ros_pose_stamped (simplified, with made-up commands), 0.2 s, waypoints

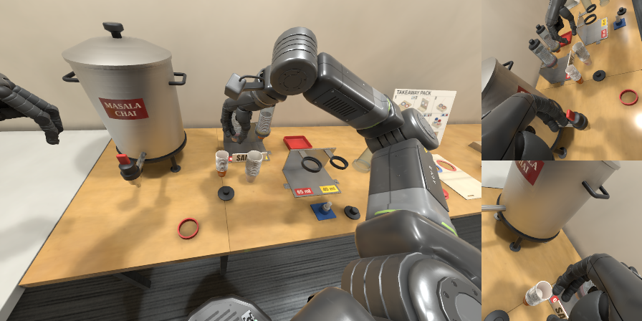R 456 -237 244, 0 1 -100, 99 16 0, 24, tips 15 27 124, 24 66 126, 6 66 125, -10 40 67, -21 39 59. L 501 134 310, 0 0 -100, -20 98 0, 54, tips 15 -12 124, 24 -81 125, 6 -82 125, -10 -41 66, -21 -39 60. Head -32 36. Camera 156 -46 498, 58 -42 -70, -51 -85 9
right_pose: {position: {x: 0.4564, y: -0.2373, z: 0.2440}, orientation: {x: -0.649, y: -0.761, z: -0.002, w: 0.001}}
right_gripper: {position: 0.0238}
right_thumb: {thumb_x: 0.0152, thumb_y: 0.0274, thumb_z: 0.1241}
right_index: {index_x: 0.0237, index_y: 0.0664, index_z: 0.1257}
right_middle: {middle_x: 0.0060, middle_y: 0.0660, middle_z: 0.1252}
right_ring: {ring_x: -0.0100, ring_y: 0.0401, ring_z: 0.0665}
right_little: {little_x: -0.0214, little_y: 0.0387, little_z: 0.0594}
left_pose: {position: {x: 0.5007, y: 0.1342, z: 0.3101}, orientation: {x: 0.101, y: -0.995, z: 0.000, w: 0.002}}
left_gripper: {position: 0.0538}
left_thumb: {thumb_x: 0.0151, thumb_y: -0.0123, thumb_z: 0.1243}
left_index: {index_x: 0.0238, index_y: -0.0808, index_z: 0.1254}
left_middle: {middle_x: 0.0058, middle_y: -0.0815, middle_z: 0.1251}
left_ring: {ring_x: -0.0098, ring_y: -0.0407, ring_z: 0.0664}
left_little: {little_x: -0.0209, little_y: -0.0395, little_z: 0.0596}
head: {pan: -0.550, tilt: 0.622}

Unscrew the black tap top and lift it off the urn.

right_pose: {position: {x: 0.4563, y: -0.2375, z: 0.2441}, orientation: {x: -0.649, y: -0.761, z: -0.003, w: 0.001}}
right_thumb: {thumb_x: 0.0152, thumb_y: 0.0272, thumb_z: 0.1240}
right_index: {index_x: 0.0237, index_y: 0.0665, index_z: 0.1252}
right_middle: {middle_x: 0.0060, middle_y: 0.0660, middle_z: 0.1251}
right_ring: {ring_x: -0.0101, ring_y: 0.0404, ring_z: 0.0659}
right_little: {little_x: -0.0212, little_y: 0.0386, little_z: 0.0593}
left_pose: {position: {x: 0.5068, y: 0.1147, z: 0.3021}, orientation: {x: 0.027, y: -1.000, z: 0.000, w: 0.002}}
left_gripper: {position: 0.0541}
left_thumb: {thumb_x: 0.0153, thumb_y: -0.0117, thumb_z: 0.1244}
left_index: {index_x: 0.0239, index_y: -0.0810, index_z: 0.1254}
left_middle: {middle_x: 0.0058, middle_y: -0.0814, middle_z: 0.1248}
left_ring: {ring_x: -0.0098, ring_y: -0.0407, ring_z: 0.0665}
left_little: {little_x: -0.0206, little_y: -0.0395, little_z: 0.0592}
